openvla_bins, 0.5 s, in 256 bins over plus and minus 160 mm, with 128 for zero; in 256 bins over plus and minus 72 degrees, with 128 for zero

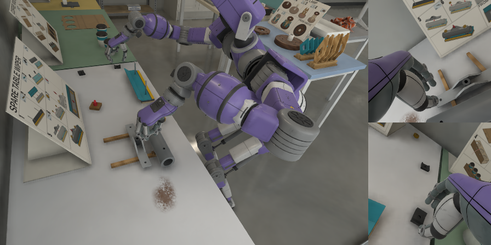R -344 -325 1224, -12 74 66, -95 10 -29, 44, tips 15 17 124, 24 76 125, 6 76 125, -10 40 66. L -105 35 739, -12 74 66, 88 -23 42, 18, tips 15 -30 124, 24 -63 126, 6 -63 126, -10 -40 66. Base. Camera 1428, 11 -74 -66

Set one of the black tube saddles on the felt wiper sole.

124 144 139 128 128 128 115 128 128 128 128 128 128 128 128 128 128 128 128 128 128 128 128 128 128 47 128 128 128 128 128 128 128 128 128 128 128 128 128 128 128
